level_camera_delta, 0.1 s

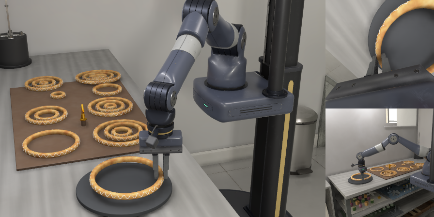R -7 678 1141, 0 100 0, -100 0 -4, 13. Base. Camera 725, 0 39 92, 100 0 0

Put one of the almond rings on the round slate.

R500503500500500501487 B500500500
